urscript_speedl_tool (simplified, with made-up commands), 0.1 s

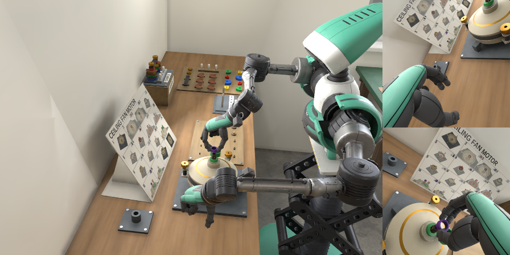R 103 749 1098, 0 100 0, -95 0 30, 17, tips 16 30 124, 24 61 125, 7 63 125, -10 43 56, -22 42 51. L 49 775 787, 1 100 -1, 62 -1 -78, 52, tips 15 -13 124, 23 -80 125, 6 -80 125, -10 -40 66, -21 -39 59. Base. Camera 926, 2 52 85, 100 -3 0

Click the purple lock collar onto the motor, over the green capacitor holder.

right: speedl(in_tool([0.011, -0.008, 0.002, 0.00, 0.00, 0.00]), a=5)
right: rq_move(250)
right: set_thumb([0.000, 0.000, 0.000])
right: set_index([0.000, 0.000, 0.000])
right: set_middle([0.000, 0.000, 0.000])
right: set_ring([0.000, 0.000, 0.000])
right: set_little([0.000, 0.000, 0.000])
left: speedl(in_tool([0.000, 0.000, 0.000, 0.00, 0.00, 0.00]), a=5)
left: rq_move(117)
left: set_thumb([0.000, 0.000, 0.000])
left: set_index([0.000, 0.000, 0.000])
left: set_middle([0.000, 0.000, 0.000])
left: set_ring([0.000, 0.000, 0.000])
left: set_little([0.000, 0.000, 0.000])
set_base([0.000, 0.000, 0.00])
